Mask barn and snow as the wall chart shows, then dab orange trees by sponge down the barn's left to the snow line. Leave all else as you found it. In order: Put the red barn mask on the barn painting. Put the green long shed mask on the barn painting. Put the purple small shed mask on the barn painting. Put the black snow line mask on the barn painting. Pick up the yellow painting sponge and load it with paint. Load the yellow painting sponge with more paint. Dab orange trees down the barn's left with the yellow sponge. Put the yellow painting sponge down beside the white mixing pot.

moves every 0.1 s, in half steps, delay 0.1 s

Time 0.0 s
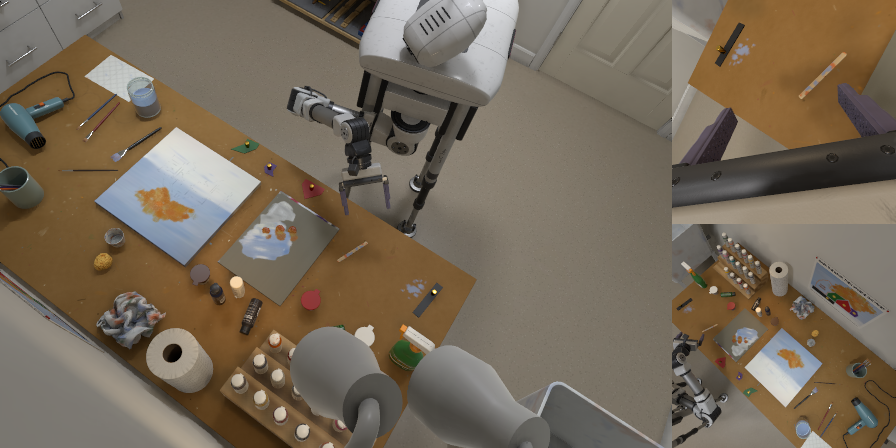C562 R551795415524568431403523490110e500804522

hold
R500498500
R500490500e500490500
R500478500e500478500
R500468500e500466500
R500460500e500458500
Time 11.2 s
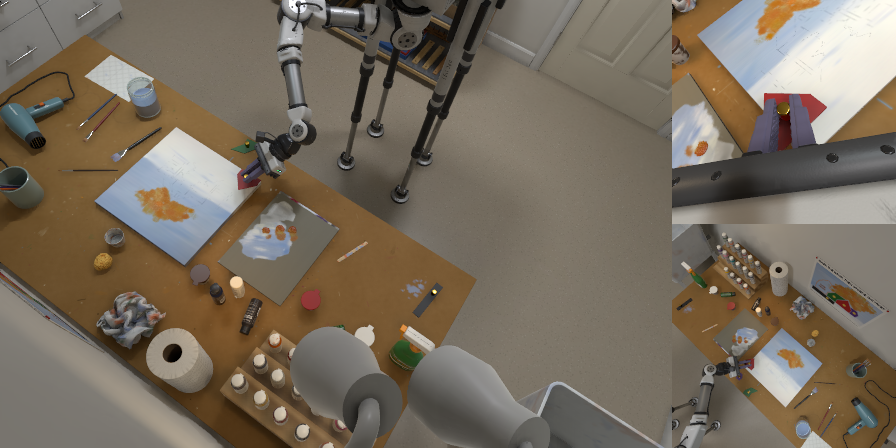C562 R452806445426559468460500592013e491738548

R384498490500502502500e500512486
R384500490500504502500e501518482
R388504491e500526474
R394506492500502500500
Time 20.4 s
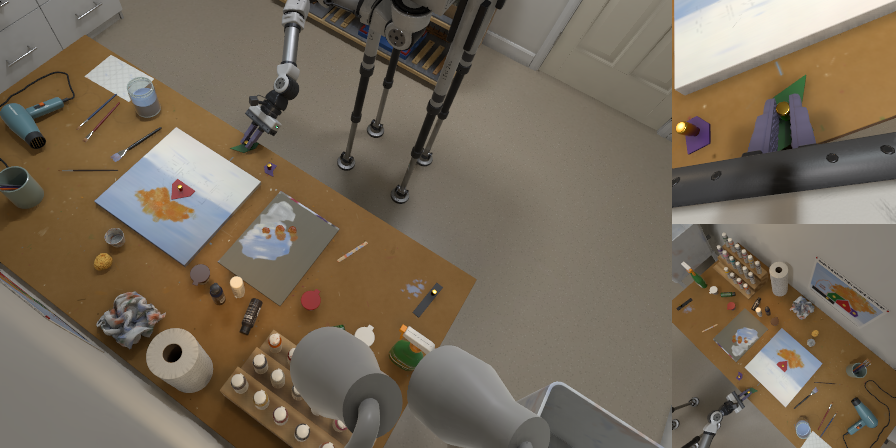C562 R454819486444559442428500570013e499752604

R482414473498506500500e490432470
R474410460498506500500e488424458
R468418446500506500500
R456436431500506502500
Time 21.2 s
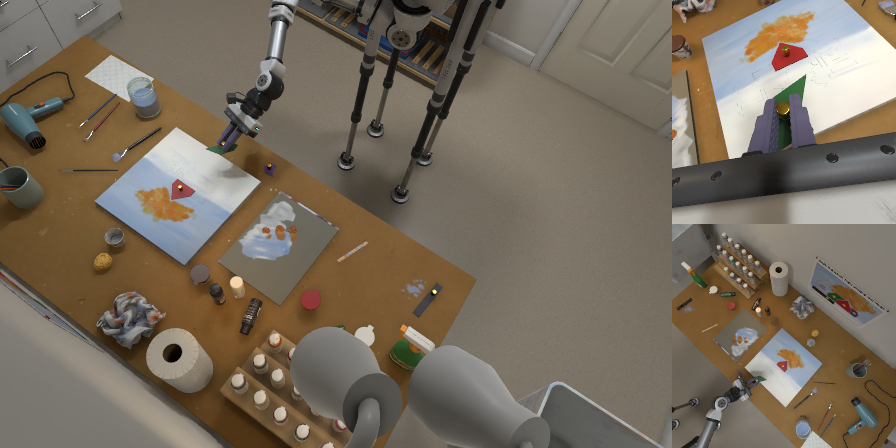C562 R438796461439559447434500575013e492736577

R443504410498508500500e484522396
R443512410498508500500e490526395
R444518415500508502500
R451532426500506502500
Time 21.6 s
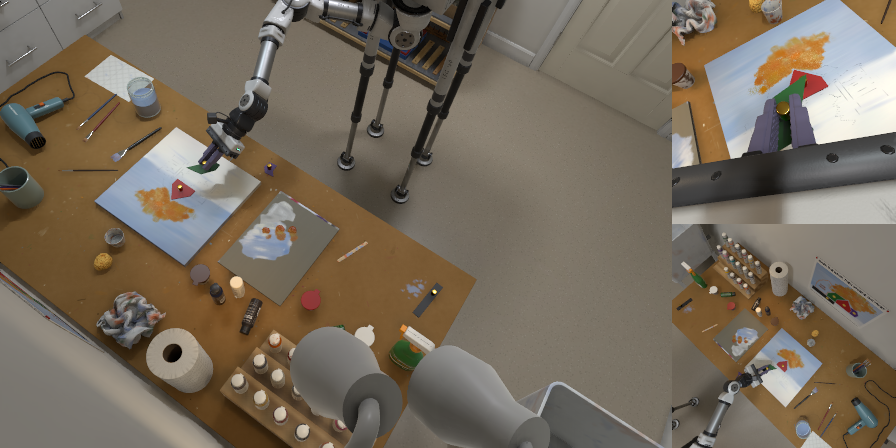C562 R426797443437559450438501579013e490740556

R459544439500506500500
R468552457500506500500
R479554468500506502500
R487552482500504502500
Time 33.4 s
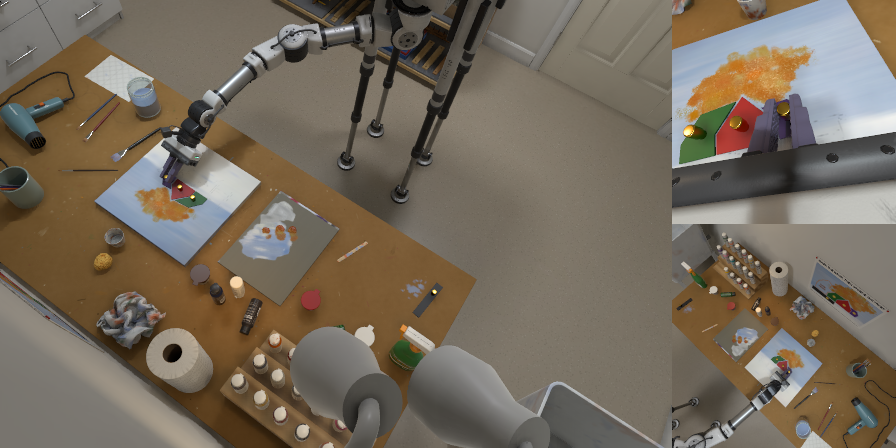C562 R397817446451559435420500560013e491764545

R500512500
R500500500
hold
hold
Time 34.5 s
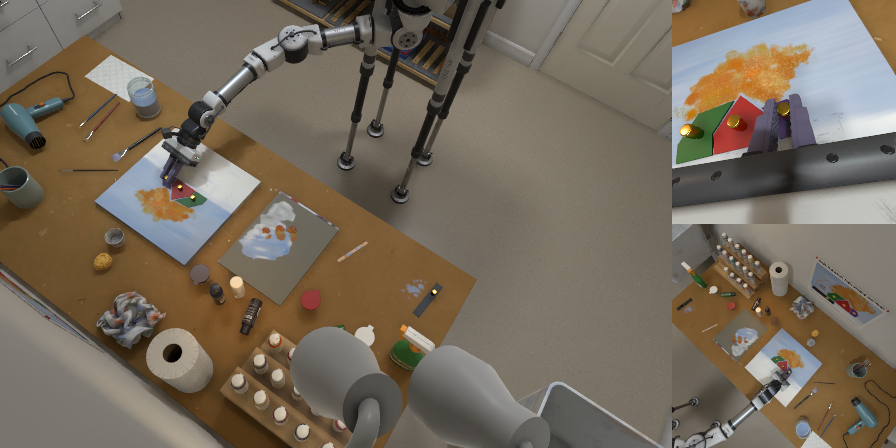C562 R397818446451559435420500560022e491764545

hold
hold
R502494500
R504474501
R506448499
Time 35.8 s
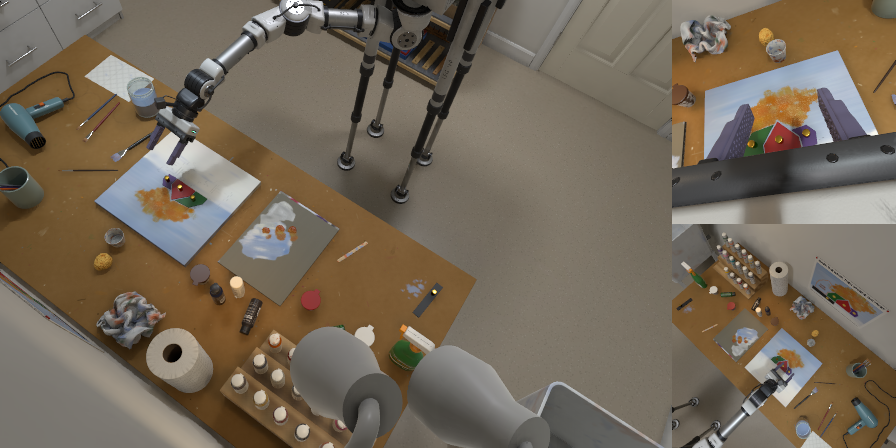C562 R402778445451559436421500561075e491737550

R543400482
R562414475500502500500
R584436468
R597458464e518446515
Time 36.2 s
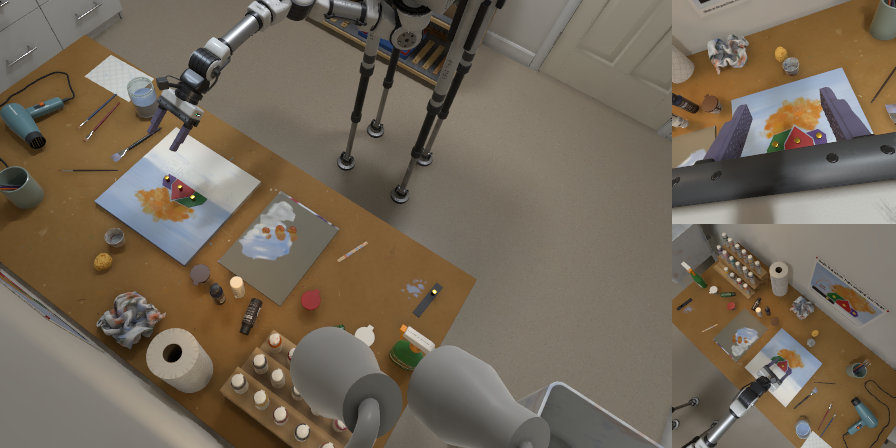C562 R414757440450559437422500562075e495722552

R603480461e508476515
R606492458500500498500e498500510
R608496458500502498500e495512505
R610496458e488530496
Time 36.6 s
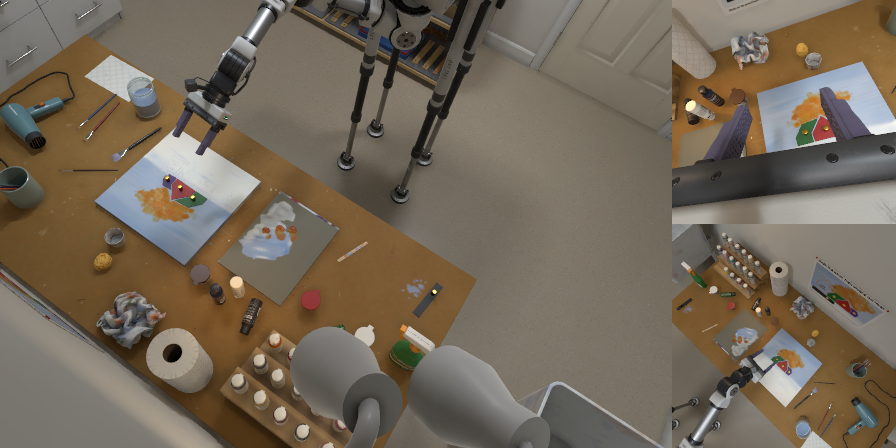C562 R432754433450559437422500562075e495720554

R607494460e488534486
R607494460e497514479
R608494458500502500500e501508470
R610496458e501508464
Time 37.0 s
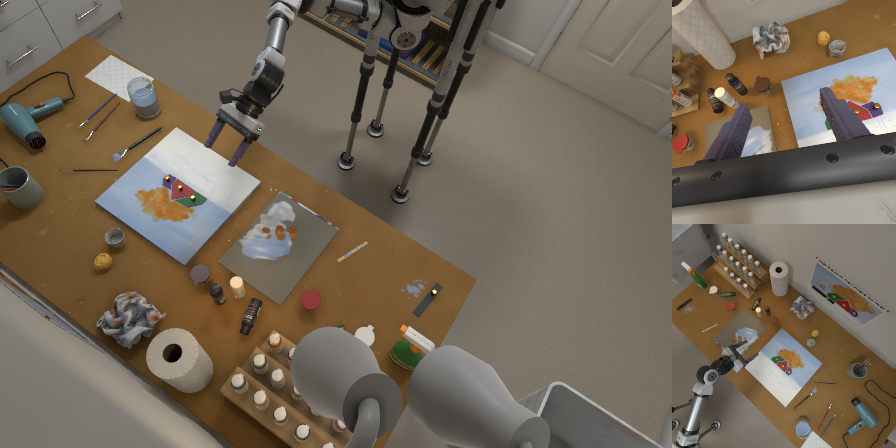C562 R454753425449559437422500563075e494724551

R608498458e504502458
R607498460
R607496460e510502447
R609498460e511512441
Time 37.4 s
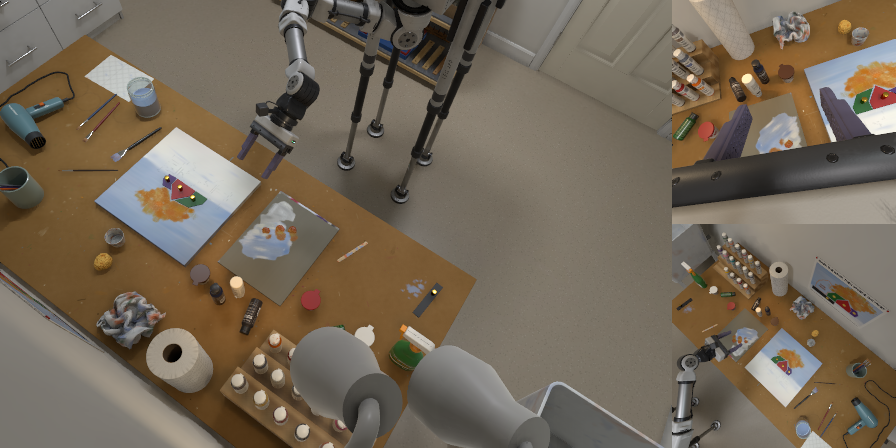C562 R476752417448559438423500564075e496724542

R607500460500502498500e516506436
R607500460
R608498458500502500500
R610500458
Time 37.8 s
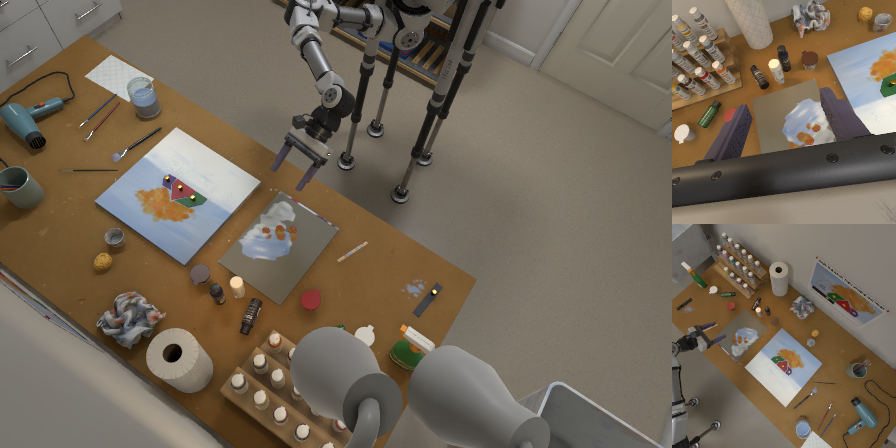C562 R497752409448559438424501565075e500724529

R610500458
R607500460e536516423
R607502460500502500500e541522419
R607506460
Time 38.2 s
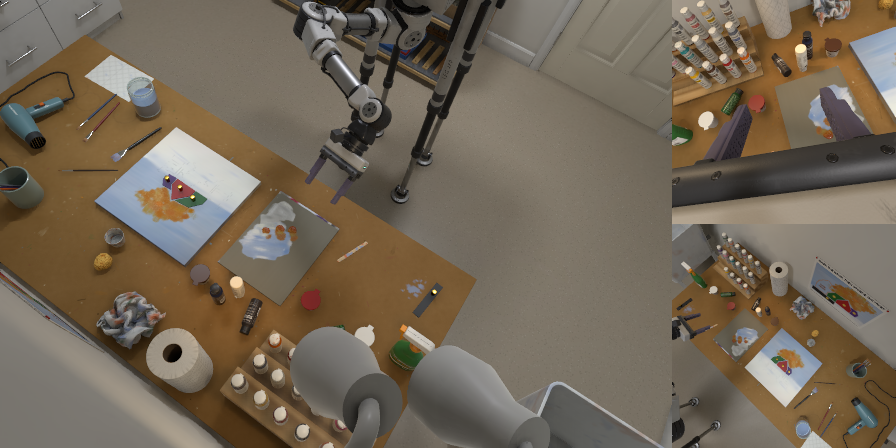C562 R519752401448559438424500565075e508725514

R607502460500502500500
R609504462
R607504460
R607506460
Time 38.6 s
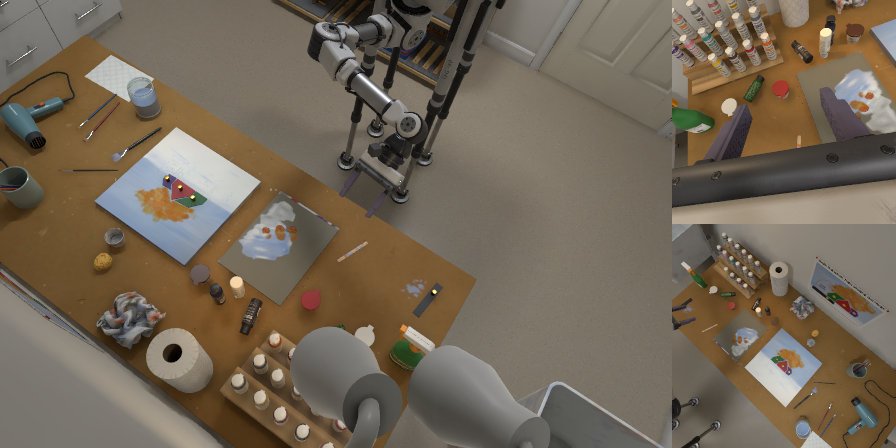C562 R541753393447559439425500566075e520725499

R607504460500502500500
R609504460
R609504460
R607506460
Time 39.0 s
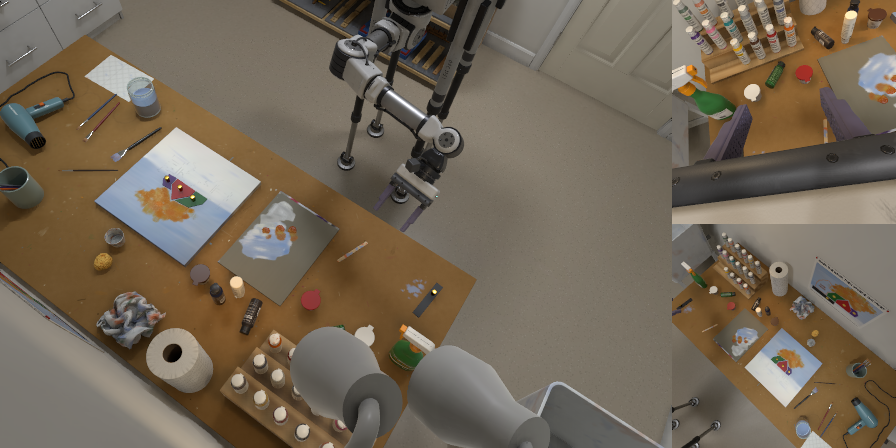C562 R562754385446559440426500567075e537726486

R607508460500500500500
R607512460500502500500
R605524461
R599540465
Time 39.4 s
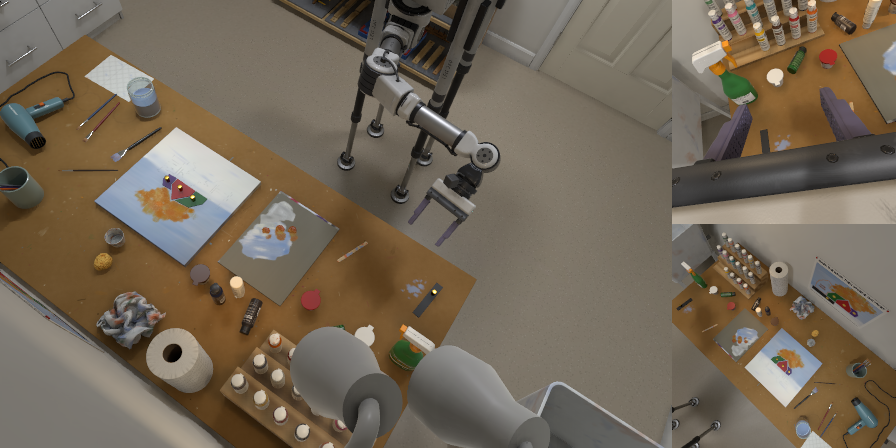C562 R584755377445559441426500568075e558729477

R581564470500500500500e585532475
R564586475e568540480
R543600482
R528610490498502500500
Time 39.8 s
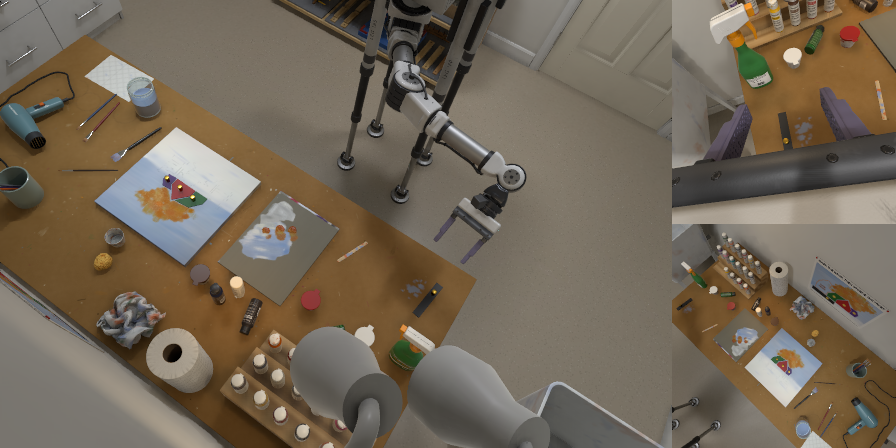C562 R599769371445559441427500568075e572737473

R517612495
R515610494
R513602496
R513594496
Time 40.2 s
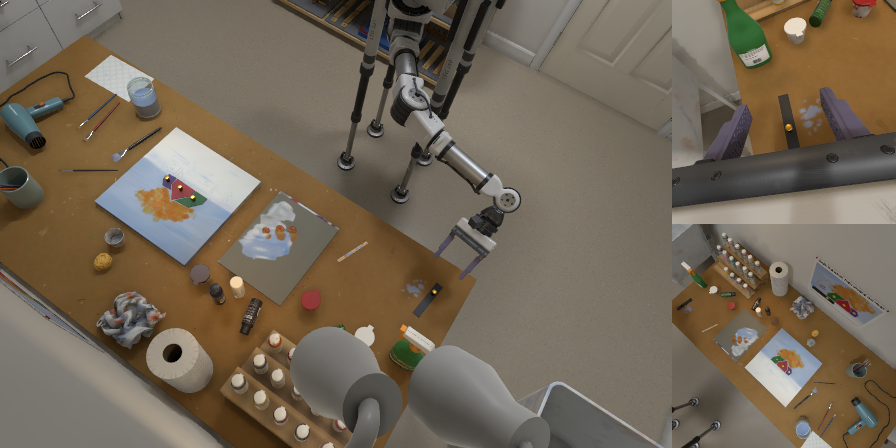C562 R603791370444559441427500569075e576748471

R510582498
R510572498500502498500
R507558497
R505546497
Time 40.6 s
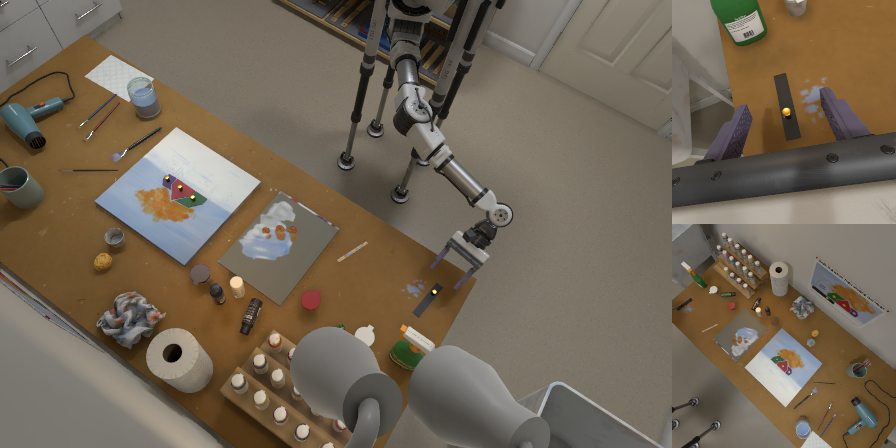C562 R605807369444559442428500569075e580757471

R502526498
hold
hold
R495510493500498502461
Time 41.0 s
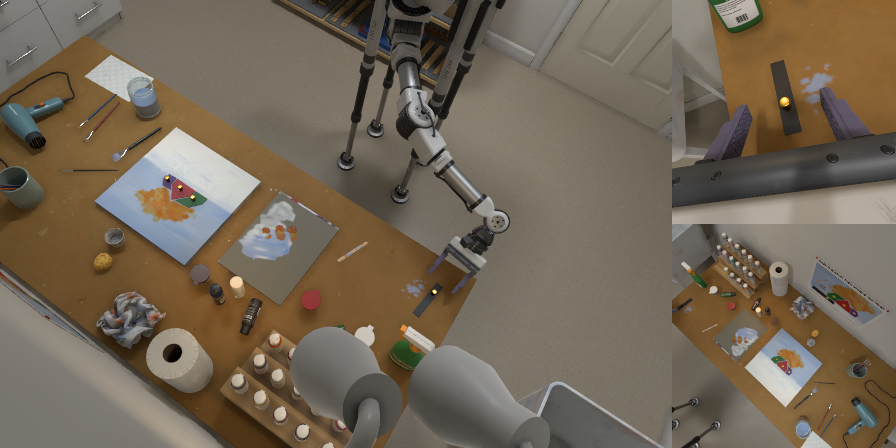C562 R606812369444559442428501569075e581758471

R488522484
R485532479
R485530479502500500500
R488528484
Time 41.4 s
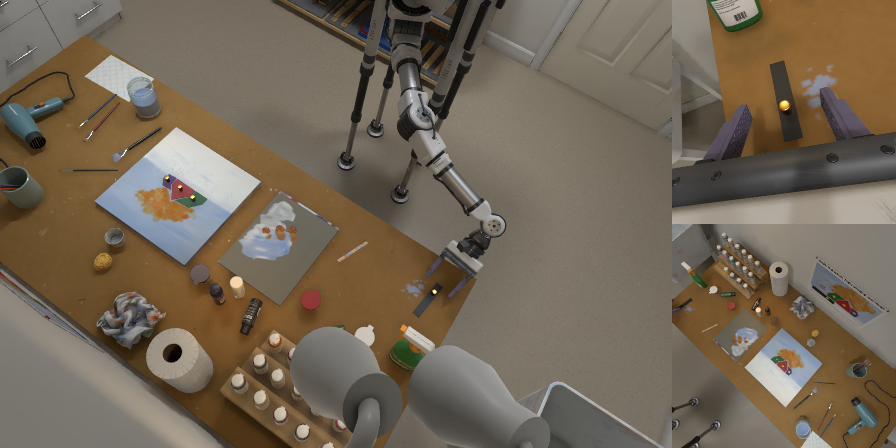C562 R604816366444559441427500569068e585762471

R490526488
R493522493
R495516493
R496510497
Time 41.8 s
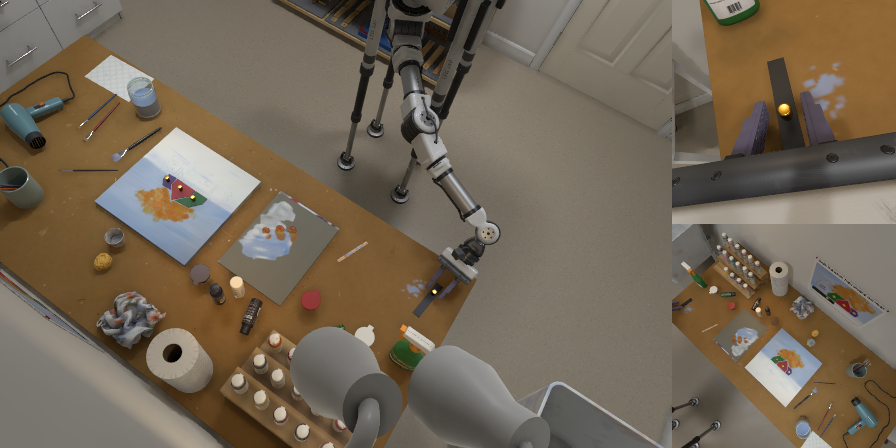C562 R602821363444559442427499569036e587765472

hold
R500500500
R500500500500500500464
hold
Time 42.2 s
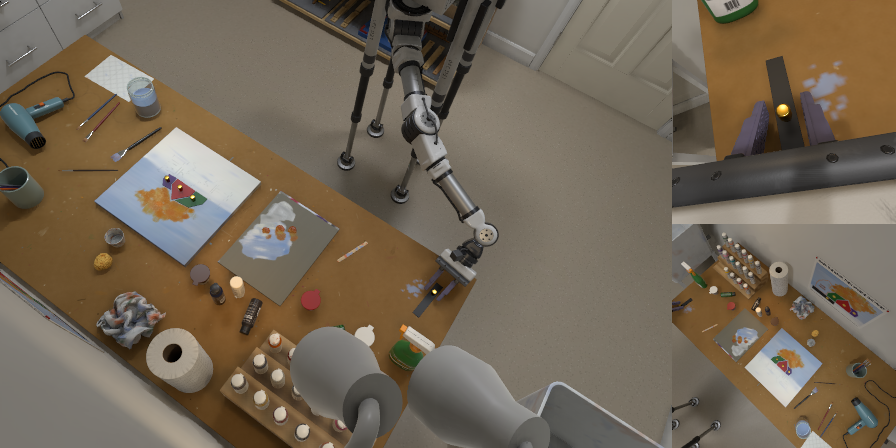C562 R601822363444559442427499569036e587765472

hold
hold
hold
hold
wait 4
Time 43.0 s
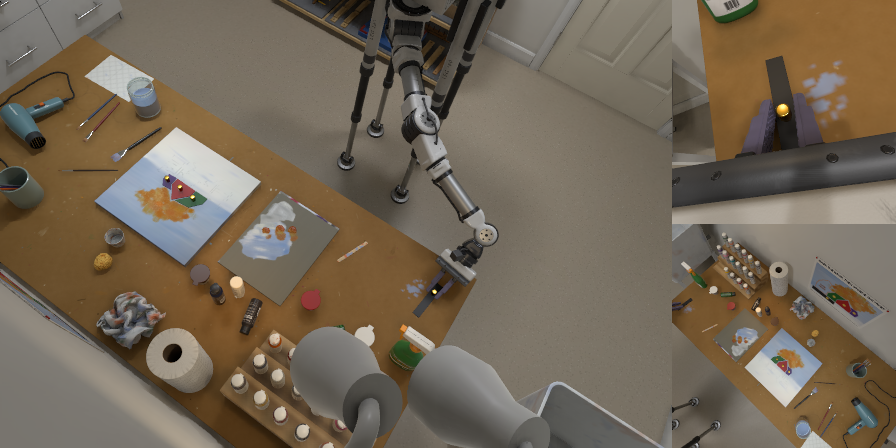C562 R601822363444559442427499569014e587765472

hold
hold
R495478503500490500500
R486456510498482500500
R464444525498474500500
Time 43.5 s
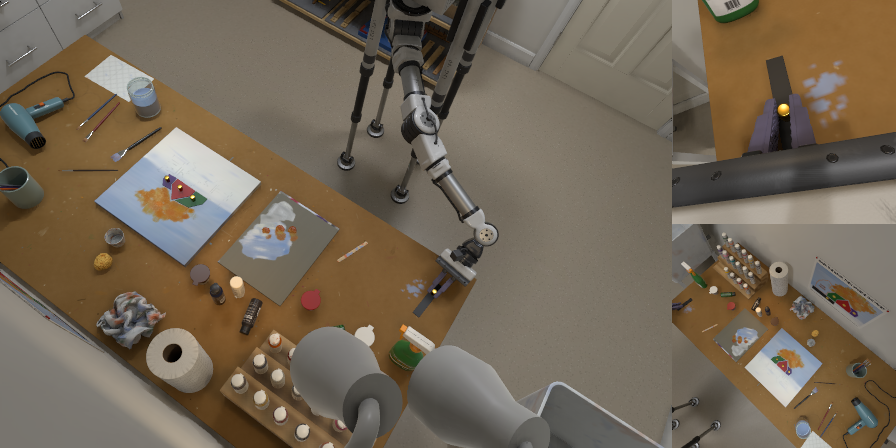C562 R600818364448559438423500564013e579762471

R452448539500470500500
R435456553500466500500
R426462561500462500500
R419468567500460500500
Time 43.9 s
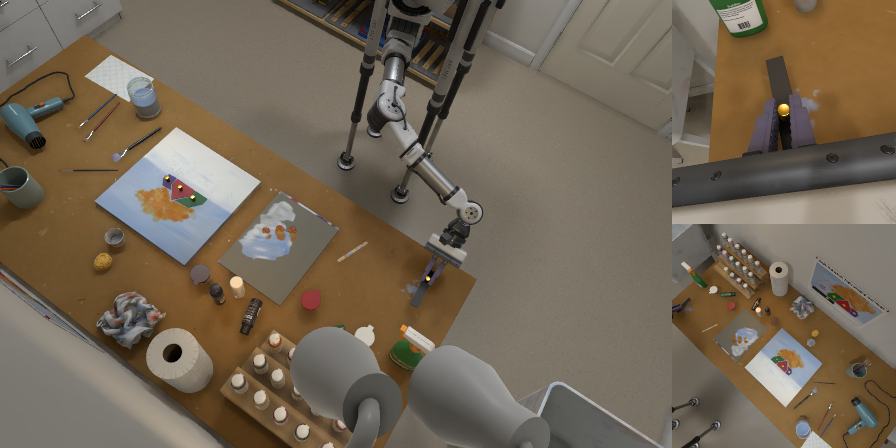C562 R591810372461559429412500548013e547751476

R419472568500460500500e354448579
R421478569500460500500
R420482571500460502500
R425484567500460500500
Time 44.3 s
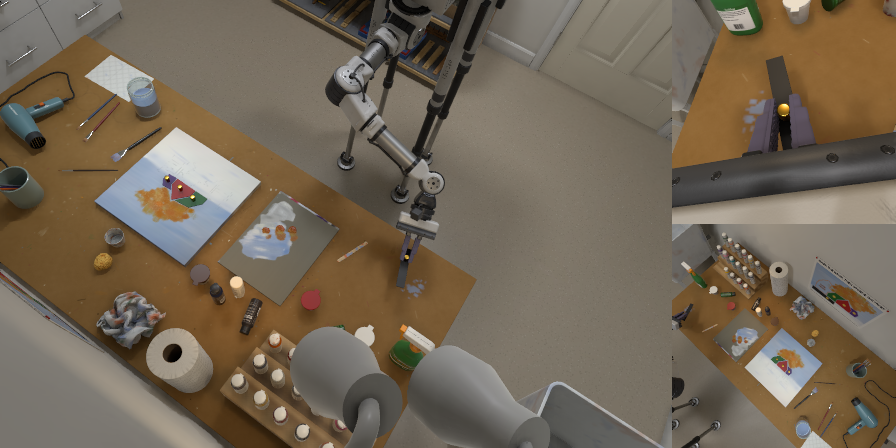C562 R573805387484558420402500519013e520742493

R429486564500460500500e412464602
R434490559500460500500e426458602
R436492559500458502500e440454600
R438494559500458500500e453456596
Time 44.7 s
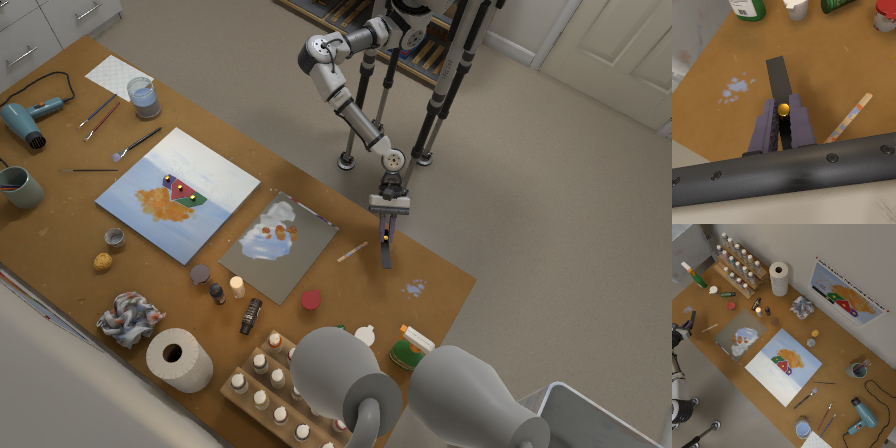C562 R562803398504559419400500496013e504735513

R438496561500460500500e466452588
R438494559500460500500e487434571
R441496558500460500500
R443494554500464500500
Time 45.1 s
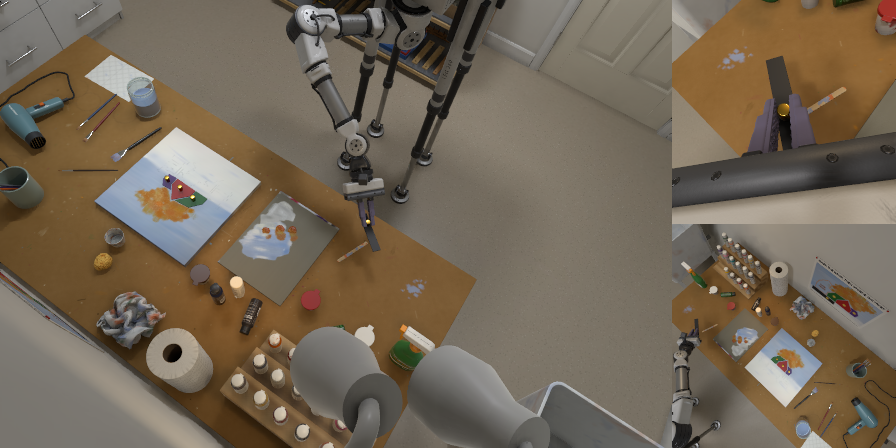C562 R550802410526559423405500468013e501722529

R448496549500468500500e536414514
R465496533500478500500
hold
R498500502
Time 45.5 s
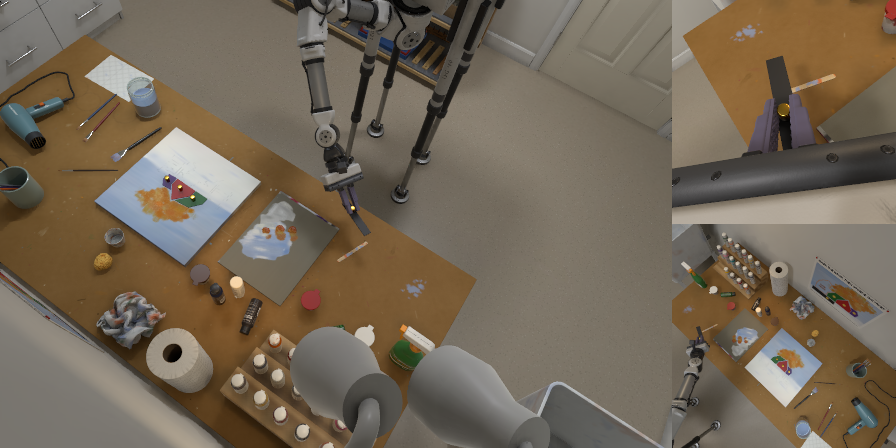C562 R541801419540558429413500451013e506711531

hold
hold
hold
B503496500
B507491500
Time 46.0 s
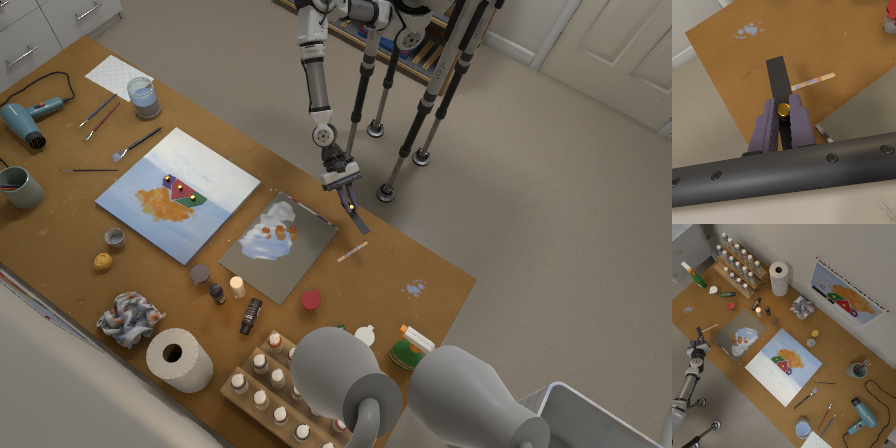C562 R541801419540558429413500451013e505711530

B512485500
B515480499
B519475499
B523471500
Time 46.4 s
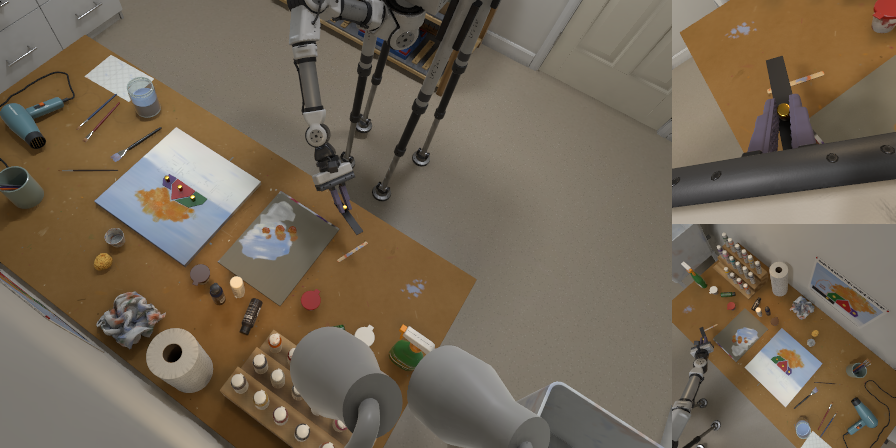C562 R533801418540558429413500451013e496711530

B526466500
B529463499
B531459499
B533457499
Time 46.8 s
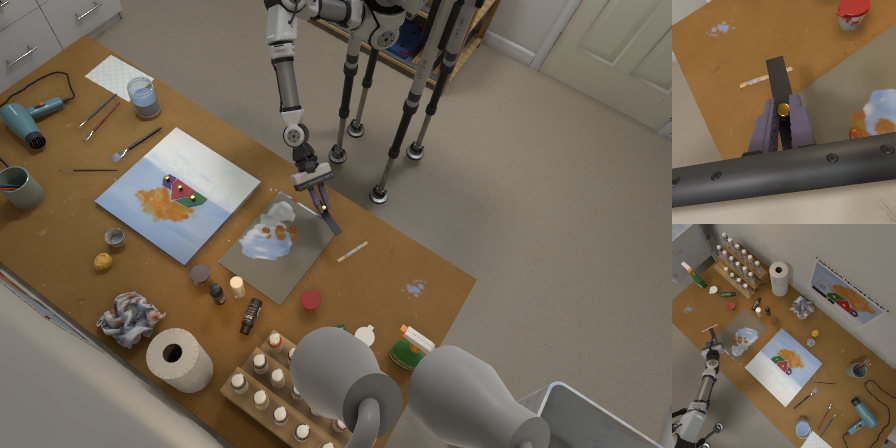C562 R515801417540558429413500451013e477711529

B535455500
B536454499
B536454499
B535454499
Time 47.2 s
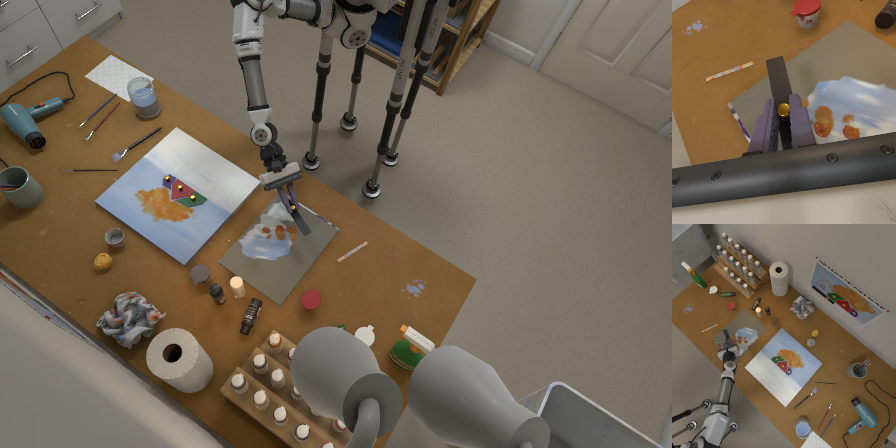C562 R492801416540558429413500451013e454711527

B535455499
B534456499
B533458499
B530461500
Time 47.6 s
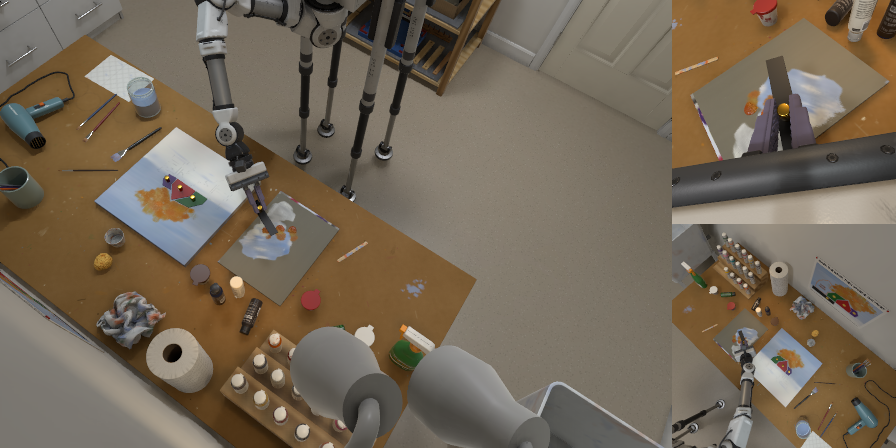C562 R468801414539558429413500452013e432711526

B528464500
B524468500
B521472499
B517477499
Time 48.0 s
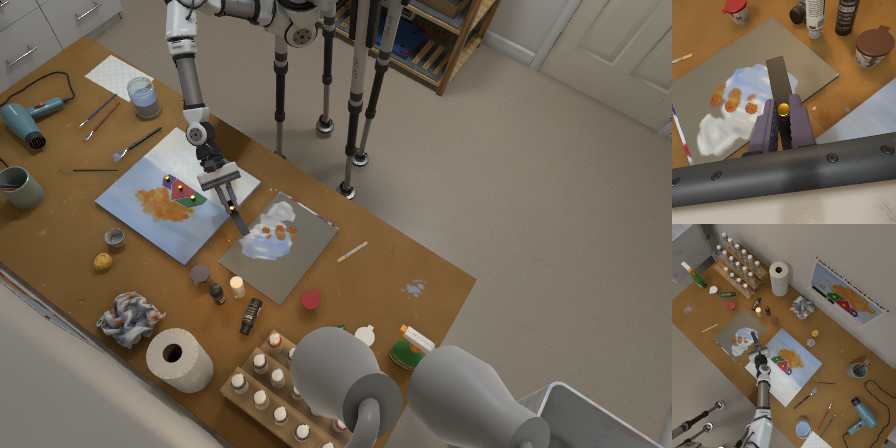C562 R450801413539558429413500452013e415711525

B514482499
B510488500
B506494500
hold
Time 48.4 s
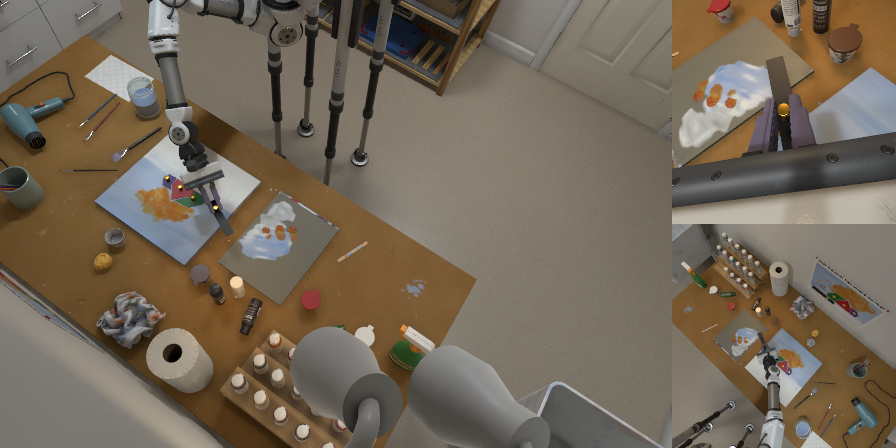C562 R442801413539558429412500452013e408711525

hold
hold
hold
hold
